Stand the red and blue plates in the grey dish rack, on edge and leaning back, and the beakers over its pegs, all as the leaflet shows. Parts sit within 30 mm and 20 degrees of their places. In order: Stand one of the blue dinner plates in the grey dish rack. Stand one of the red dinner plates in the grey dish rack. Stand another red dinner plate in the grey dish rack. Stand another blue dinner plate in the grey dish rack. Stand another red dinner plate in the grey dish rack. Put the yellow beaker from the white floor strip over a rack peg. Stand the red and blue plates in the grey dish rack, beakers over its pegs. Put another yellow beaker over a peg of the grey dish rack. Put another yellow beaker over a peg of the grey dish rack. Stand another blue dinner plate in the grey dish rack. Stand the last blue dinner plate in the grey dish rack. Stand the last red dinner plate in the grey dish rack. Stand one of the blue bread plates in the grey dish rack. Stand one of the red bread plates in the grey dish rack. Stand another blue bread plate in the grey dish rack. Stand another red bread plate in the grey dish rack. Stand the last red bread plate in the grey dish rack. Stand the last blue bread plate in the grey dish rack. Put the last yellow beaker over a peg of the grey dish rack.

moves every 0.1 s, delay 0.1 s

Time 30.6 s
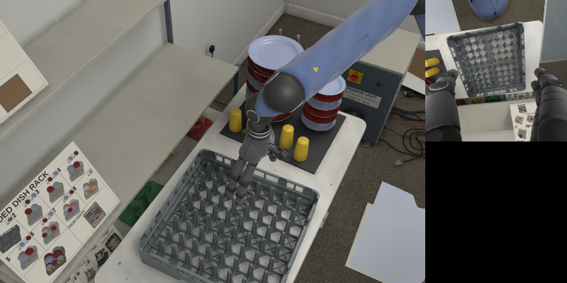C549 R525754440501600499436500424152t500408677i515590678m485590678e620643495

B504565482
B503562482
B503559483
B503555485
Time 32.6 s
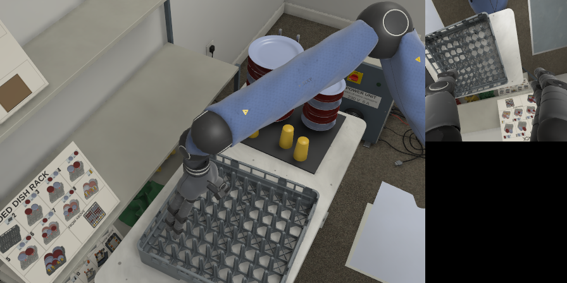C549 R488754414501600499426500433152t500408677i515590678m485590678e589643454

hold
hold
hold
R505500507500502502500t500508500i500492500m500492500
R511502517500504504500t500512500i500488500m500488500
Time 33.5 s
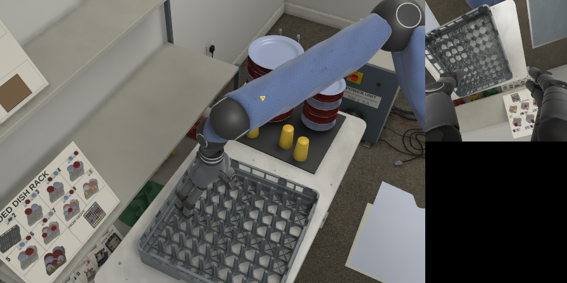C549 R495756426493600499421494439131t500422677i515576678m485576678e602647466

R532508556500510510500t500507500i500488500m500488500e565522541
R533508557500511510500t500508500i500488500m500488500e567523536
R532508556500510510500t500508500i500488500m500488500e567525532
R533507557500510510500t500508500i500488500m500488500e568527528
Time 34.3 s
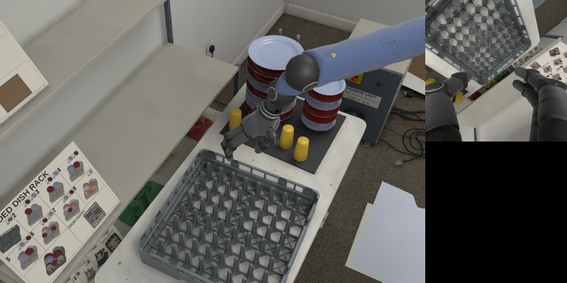C549 R521764476464593503412468464082t500441677i515546678m485546678e658665492

R533508557500510510500t500511500i500488500m500488500e563535508
R532507558500510510500t500512500i500488500m500488500e560536505
R533508558500511510500t500512500i500495500m500495500e557534501
R533507557500511510500t500512500i500495500m500495500
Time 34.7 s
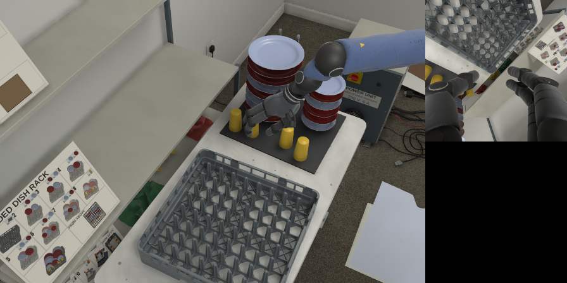C549 R535767501452587508414455477054t500455677i515531678m485531678e684679495

R533507557501510510500t500512500
R533508557501510510500t500503499i500497499m500497499e546535495
R532508557500510510500t500510497i500491498m500491498e542531493
R532507557500511510500t500502500i500499500m500499500e541529491
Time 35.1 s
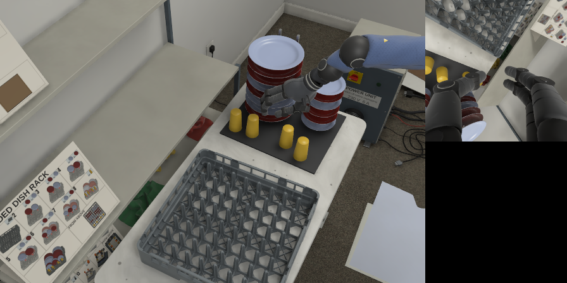C549 R548771526442580516418443490036t500468677i515527678m485527678e705692494

R533508556500511511500t500510498i500494499m500494499e537528490
R533508556500511511500t500500501i500504501m500504501e534527490
R533507557501511511500t500499501e528526491
R532507557501511511500e523523492
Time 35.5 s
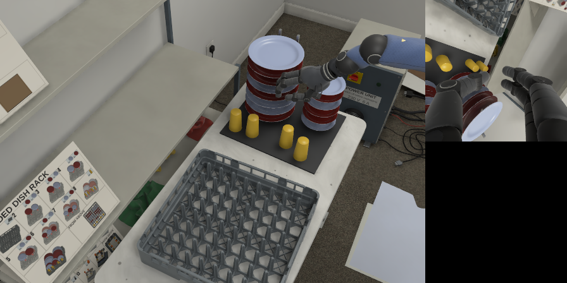C549 R561775551434571524427432503024t500475675i515522677m485522677e720703490

R532507557500512512500e521522492
R532506557500512512500e518522493
R532507557500513513500e513520495
R530507555501513513500e508516497
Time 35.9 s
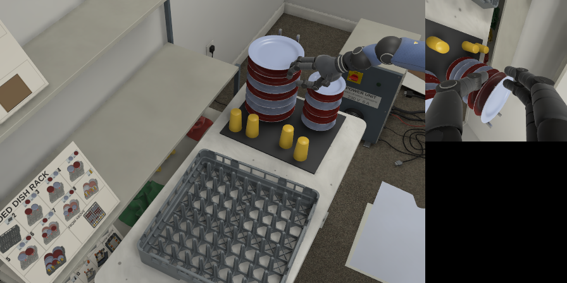C549 R575778576428560535440421514031t500472676i515526678m485526678e729712487

R529506550501512512500
R524504543501511511500
R517502531501509509500
R511501520501506506500
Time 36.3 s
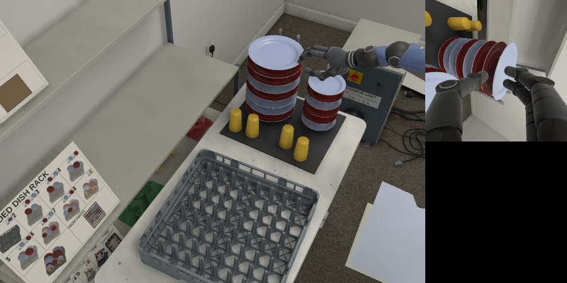C549 R587781599426549547457413523032t500472676i515526678m485526678e732717486

R505499509501504504500
hold
hold
R498497498500500500500
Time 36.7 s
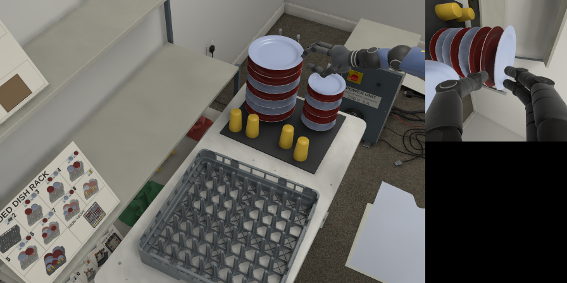C549 R590782605427544552464410525032t500472676i515526678m485526678e733720486

R499498498
R499498499t500504500i500496500m500496500
R495501500i500495500m500495500
R490504502t500504500
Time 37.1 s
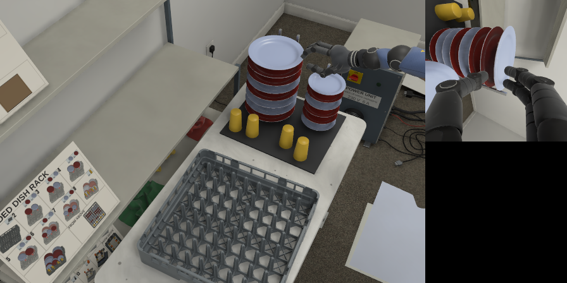C549 R590782605427544552464410525030t500473676i515525678m485525678e732719486

R486506505t500504500i500495500m500495500
R486506507t500504500i500495500m500495500e480499511
R487506507t500504500i500495500m500495500e481498510
R489505505t500504500i500495500m500495500
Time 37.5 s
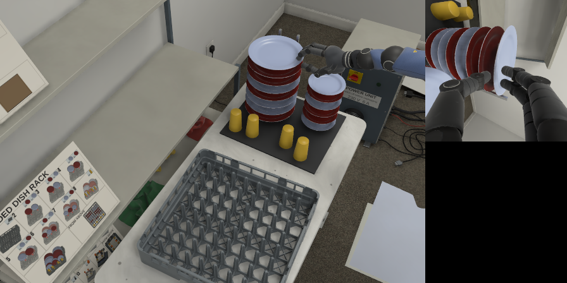C549 R585785607426544552464410525018t500478676i515519678m485519678e727719489

R492503504t500504500i500495500m500495500
R495501502t500504500i500495500m500495500
Rt500504500i500495500m500495500
Rt500504500i500495500m500495500
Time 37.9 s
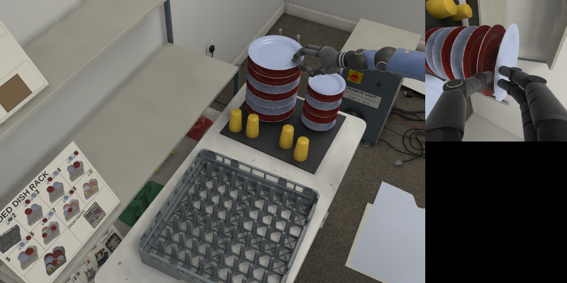C549 R581788610426544552464410525007t500483676i515513678m485513678e722719491

Rt500504500i500501500m500501500
Rt500504500
Rt500508497i500491497m500491497
Rt500516492i500482493m500482493
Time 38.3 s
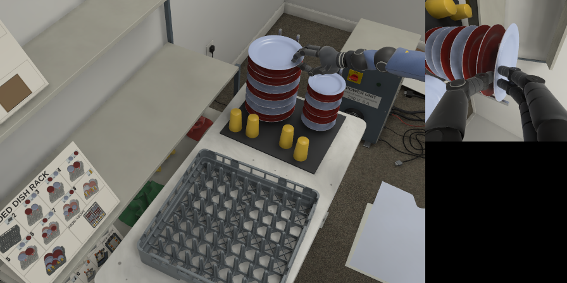C549 R581788610427544552464410525003t500487677i515513678m485513678e722719491

R499498498t500523487i500476489m500476489
Ri500479490m500478490
Rt500523487i500478490
hold
R501497498
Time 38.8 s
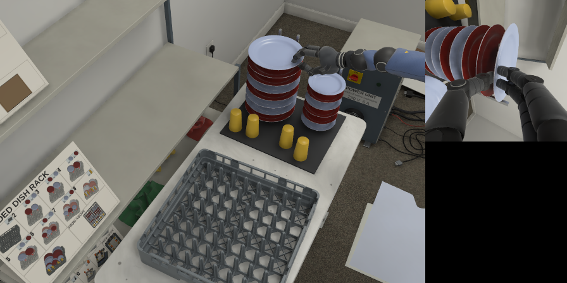C549 R581787610426543552465410525000t500489676i515510678m485510678e722719491

R504490495
R508480492
R511468489499500498500
R512459487497500496500
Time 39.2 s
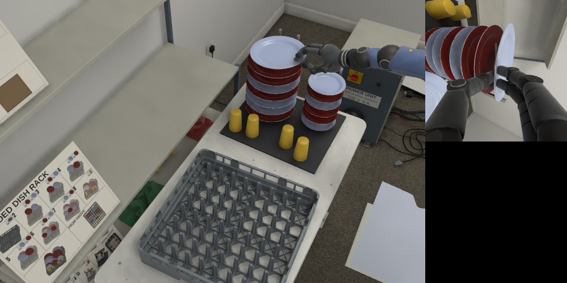C549 R583783608427544552464410525000t500489676i515509678m485510678e725719490

R509452489494500492500e502479497
R506450492491499488500e487470504
R502445496489499484500e471460510
R500443497487499480500e454449514
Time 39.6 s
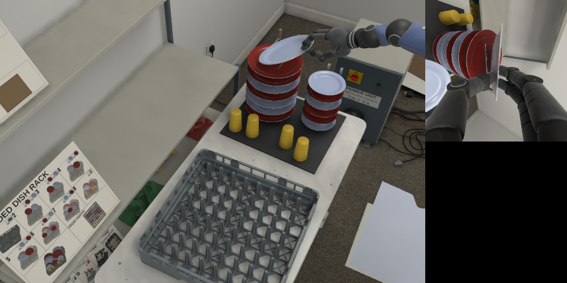C549 R588765604432557547454418533000t500490675i515509678m485510678e727711488

R498442495487496479500e441442515
R497445490488492480500t500521489i500478489m500478489e435447514
R495457484491484484500e442463511
R491472478494477488500
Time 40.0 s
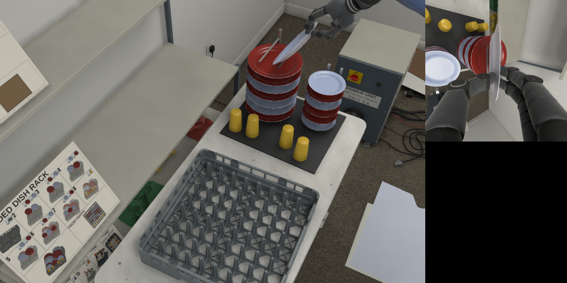C549 R588744601447579531431439539000t500491675i515510679m485510679e709690492

R488483475497474492500
R483489472498472493500
R478497467500472494500
R472502462501472494500e462484503
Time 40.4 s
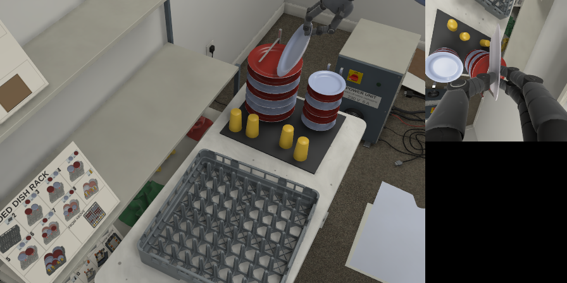C549 R583738591449586508415449511000t500491675i515510679m485510679e694681494

R470507460502472494500e463485502
R468509459502471494500e461487501
R468513459503471495500e461489502
R467514459503472495500e460488500
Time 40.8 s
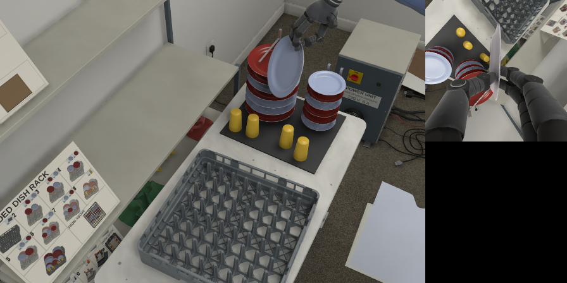C549 R570743574457590492414456474000t500491675i515510679m485510679e681674494

R467514459504472495500
R467514459504472495500
R467515459504473495500t500520490i500477488m500477488
R467516459504473495500
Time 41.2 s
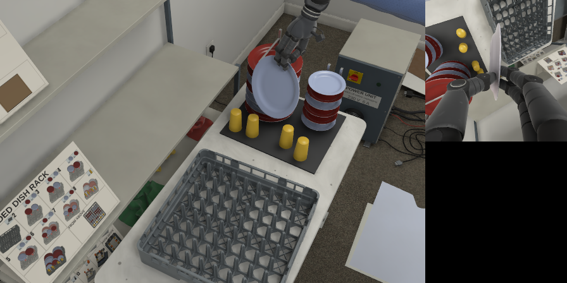C549 R557750558468593482429464440000t500491675i515510679m485510679e667669493

R467517459504473495500e455490494
R467516459504472496500e454490493
R467516460505472496500e453490491
R467516461505473496500
